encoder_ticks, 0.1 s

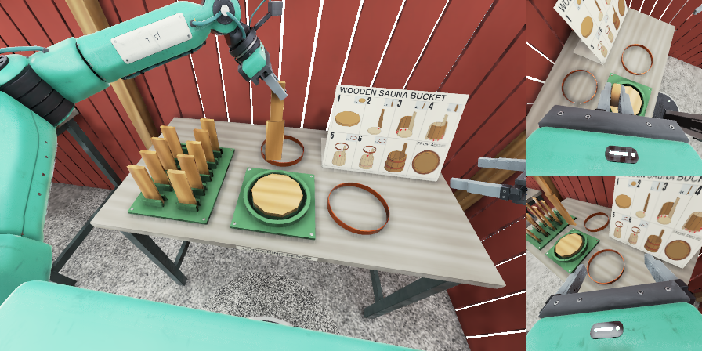R joints 122 101 -115 127 -74 43 -19, 495 -388 1064, 64 55 -54, 64 -77 -1, 110. L joints 100 35 -83 91 -67 66 -23, 644 42 1140, 13 -61 -78, -98 -20 -1, 13. Torso joints 598. Base. Camera 130 11 1389, 66 10 -74, 15 -99 0
3441,3201,738,3488,1206,2542,1830,110,3186,2446,1103,3081,1281,2801,1786,13,598,0,0,2048

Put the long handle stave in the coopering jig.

3441,3201,738,3488,1207,2541,1830,110,3151,2420,1116,3059,1310,2824,1686,0,598,0,0,2048
